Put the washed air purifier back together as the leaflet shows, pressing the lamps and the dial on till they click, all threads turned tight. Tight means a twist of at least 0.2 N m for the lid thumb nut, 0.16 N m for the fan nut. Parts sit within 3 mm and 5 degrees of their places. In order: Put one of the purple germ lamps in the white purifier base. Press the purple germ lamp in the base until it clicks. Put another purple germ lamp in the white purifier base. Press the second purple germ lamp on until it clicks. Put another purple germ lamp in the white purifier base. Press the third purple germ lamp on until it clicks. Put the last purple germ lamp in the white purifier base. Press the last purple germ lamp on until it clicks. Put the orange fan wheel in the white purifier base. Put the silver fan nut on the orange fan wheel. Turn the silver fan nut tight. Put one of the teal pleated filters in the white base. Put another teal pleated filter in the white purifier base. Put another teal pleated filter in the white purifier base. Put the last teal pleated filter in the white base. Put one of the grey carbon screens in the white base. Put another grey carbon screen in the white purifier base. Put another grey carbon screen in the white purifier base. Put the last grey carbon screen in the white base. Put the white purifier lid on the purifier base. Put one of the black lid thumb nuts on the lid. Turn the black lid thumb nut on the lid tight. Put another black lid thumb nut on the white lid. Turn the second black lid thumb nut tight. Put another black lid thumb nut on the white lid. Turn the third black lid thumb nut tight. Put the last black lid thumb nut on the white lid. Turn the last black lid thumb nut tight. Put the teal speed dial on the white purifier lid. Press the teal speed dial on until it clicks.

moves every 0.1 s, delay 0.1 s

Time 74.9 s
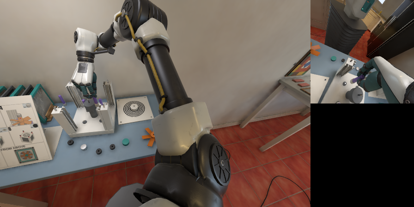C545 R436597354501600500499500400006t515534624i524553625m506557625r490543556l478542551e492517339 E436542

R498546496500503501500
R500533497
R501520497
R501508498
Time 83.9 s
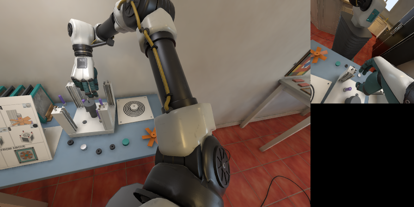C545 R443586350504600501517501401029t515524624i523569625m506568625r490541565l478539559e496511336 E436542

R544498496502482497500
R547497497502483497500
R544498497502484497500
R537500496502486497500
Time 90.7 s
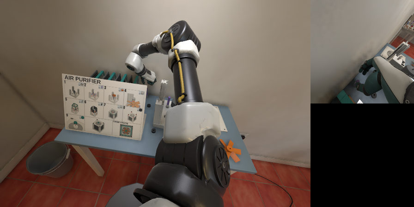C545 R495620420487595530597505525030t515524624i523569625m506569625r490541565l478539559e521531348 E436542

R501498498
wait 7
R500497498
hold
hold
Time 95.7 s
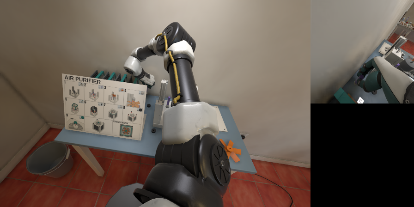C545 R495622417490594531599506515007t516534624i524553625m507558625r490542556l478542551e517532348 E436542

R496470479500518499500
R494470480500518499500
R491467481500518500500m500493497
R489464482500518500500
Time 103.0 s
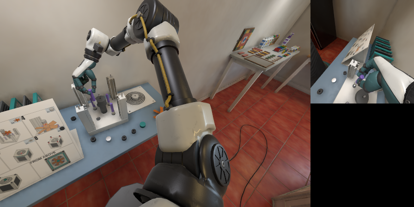C545 R431595357521594473414505450006t515534624i524553625m506558625r490543556l478542551e500520342 E436542

R498542497500504501500
R500531498500503500500
R500518498
R500507498
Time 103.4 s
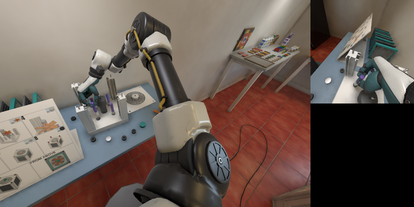C545 R429614356519594472410505457006t515534624i524553625m506558625r490543556l478542551e497527344 E436542

hold
hold
hold
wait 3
R501499498502500501500
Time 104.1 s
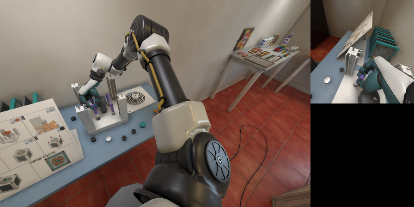C545 R429616356519594472410505458006t515534624i524553625m506558625r490543556l478542551e496528344 E436542

R501500497503500503500
R502500496504500503500
R502500497504500503500
R502502497503500502500
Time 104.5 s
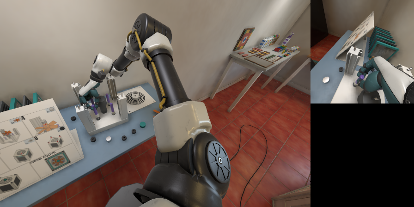C545 R429617356516596476410504458006t515534624i524553625m506558625r490543556l478542551e498527344 E436542

R501503498
R500504499
R500504499
R501504498
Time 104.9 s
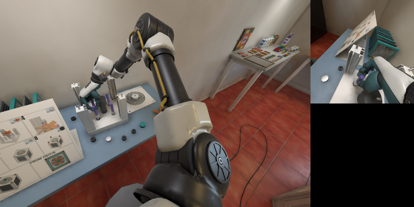C545 R429619356514597478409504458006t515534624i524553625m506558625r490543556l478542551e499527345 E436542

R501504498
R501504499
R500503499
R500503499
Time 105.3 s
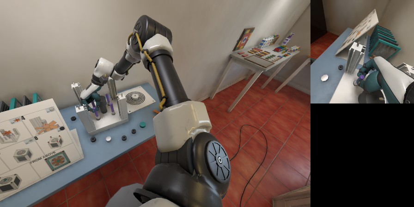C545 R430622356514596478409504458006t515534624i524553625m506558625r490543556l478542551e498528345 E436542

R501503498
R501498498
R501497499
hold
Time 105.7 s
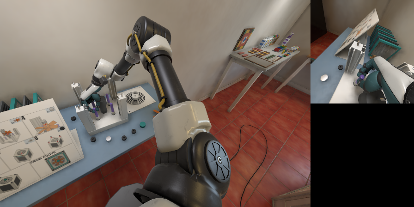C545 R429622356514597478409504458006t515534624i524553625m506557624r490543556l478542551e497529345 E436542

hold
hold
hold
hold
hold
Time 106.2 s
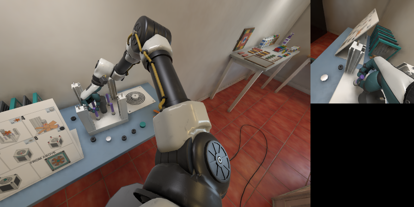C545 R429622356514596478409504458006t515534624i524553625m506557624r490543556l478542551e498529345 E436542

hold
Rt500505499i499499500m500497499
Rt500499500i500499500m500499500
Rt500498500i500502500m500502500
Rt500496500i500504500m500504500
Rt500495500i501512500m500507500r500499502l500499501
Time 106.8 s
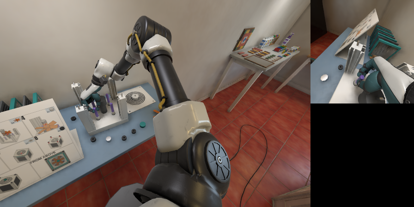C545 R429622356514596478409504458010t515532624i524554625m506559625r490543556l478542551e498528345 E436542

Ri500511500r500497503l500500503
Rt500499500r500498506l500499504
Rr500499504
Rl501498504
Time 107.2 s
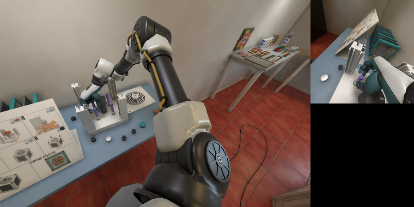C545 R429622356514596478409504458022t515528624i524565625m506565625r490540561l478541555e498529345 E436542

Rr500500502
R501495498r500500502l501499503
R501490498r500500502
R501485499501500501500r500500502l500500502
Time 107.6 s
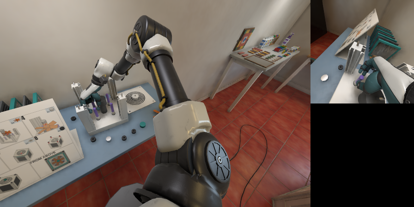C545 R430621355514596478409504458022t515528624i524565625m506565625r490540563l479539558e498528345 E436542

R501481499502500502500r500500502l500500501
R501484498505500504500r500500502
R502491497509500506500
R503496496512500507500
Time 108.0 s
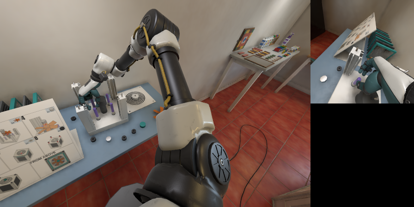C545 R430615356510598483409502458022t515528624i524565625m506565625r490540566l479539560e503525345 E436542

R503497496512500507500
R502499497509499506500
R501502498506499504500
R500504498503500502500
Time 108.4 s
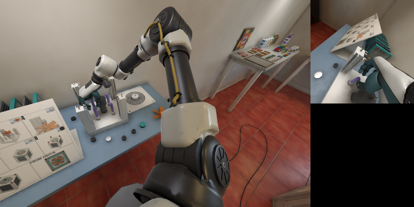C545 R430615355501600498409500458022t515528624i524565625m506565625r490540566l479539560e511523346 E436542

R500501499
hold
hold
hold
Rt501511501i497488500m498487499
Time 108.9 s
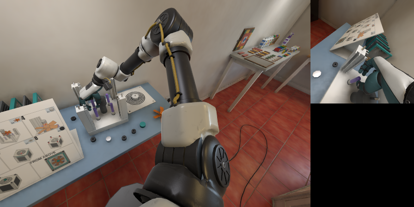C545 R430617356500600500409500458022t515528624i524565625m506565625r490540566l479539560e512524346 E436542

hold
Rt500509500i498489499
hold
hold
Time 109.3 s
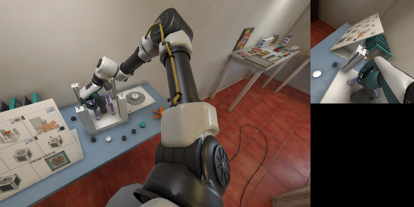C545 R430617356500600500409500458000t516539625i521553625m504553624r490540566l479539560e512524346 E436542

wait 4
R501499498
R501501498
R501503499
R500504499
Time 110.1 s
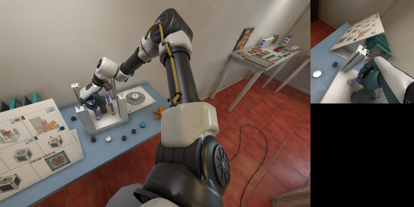C545 R430617355500600500409500458000t516539624i521553625m504552624r490540566l479539560e512524346 E436542

R500505499
R501507498t499499500i499498499
R501509499t498498500
R501510499i499497499m500499500
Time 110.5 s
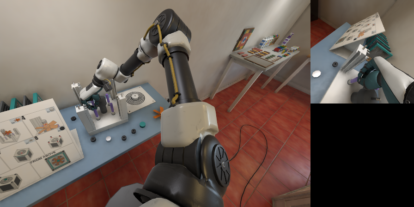C545 R429618356499600500409499458000t516539624i521553624m504552623r490540566l479539560e511524346 E436542

R502512498i500496498
R502514498t497501500m501501501
R502516498
R499500500500500500500t498508499i500500501m500502503
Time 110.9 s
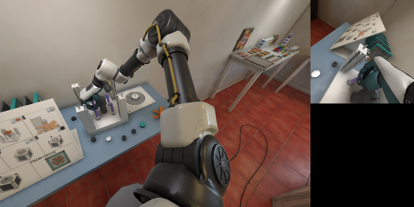C545 R429619357499600501409499458002t516535625i521552624m504551622r490540566l479539560e510525347 E436542

Rt498512498m500503504
Rt498516496i500500501m499503504
Rt498519495m499500500
Rt499520493i500498500m500498498
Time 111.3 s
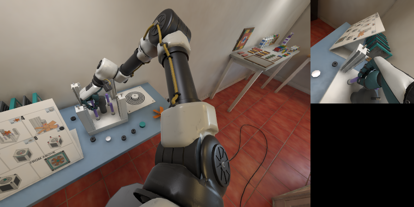C545 R429618356499600500409499458002t515537626i521553625m504555627r490540566l479539560e510524346 E436542

Rt499521490i499496498
Rt497502498i500498498
R498498499t498501500i500499500
R498492500t500500501i500500501m500500501
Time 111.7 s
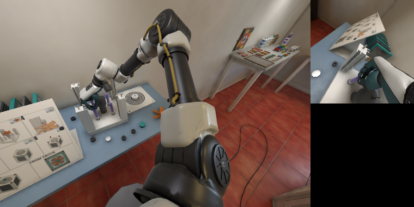C545 R429618356499600500409499458001t514536625i521553624m504553624r490540566l479539560e510524346 E436542

R499481500t501500500i500503501m499503501
R501468499t501497500i499505500m499505501
R504458499500497500500t501489499i500511500m500512500
R508453499500495500500t500491499i502510500m502510500
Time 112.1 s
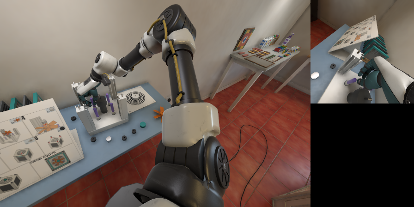C545 R429609356499600501409499458007t515535626i521557625m503556625r490540566l479539560e514522345 E436542

R510454499500494500500t500495499
R511458499500494499500m502502500
R509468499500495499500i501500500
R506478499500496499500i501500500
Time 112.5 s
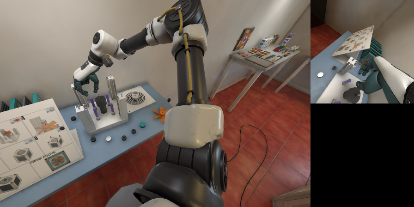C545 R433591356499600501413499450022t515528625i523565625m506565625r490540566l479539560e521517343 E436542

R503488500t500501500
hold
hold
hold
hold
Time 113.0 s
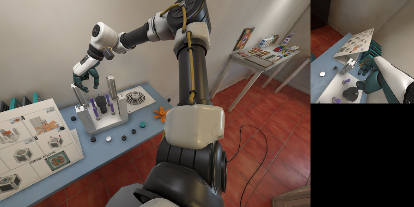C545 R434587357500600501415500448022t515529625i524565625m506565625r490540566l479539560e522515342 E436542

hold
R500499498
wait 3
B498498496
B494493485
B488485472
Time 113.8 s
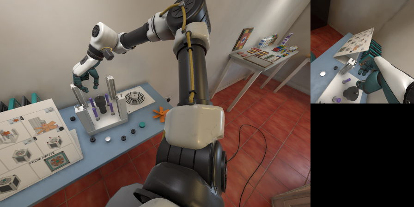C545 R434587357500600501415500448022t515529625i524565625m506565625r490540566l479539560e522515342 E436542

R505498500499500501500 B483479459
B478474450
B475472444
B474471442
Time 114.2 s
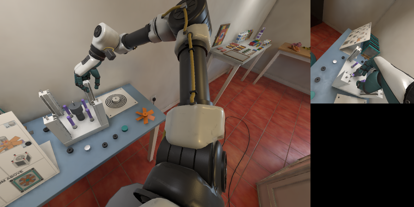C545 R435587357499600500415499448021t515529625i524565625m506565625r490540566l479539560e520516342 E436542

B476473444
B479476450
B482480459
B488486472
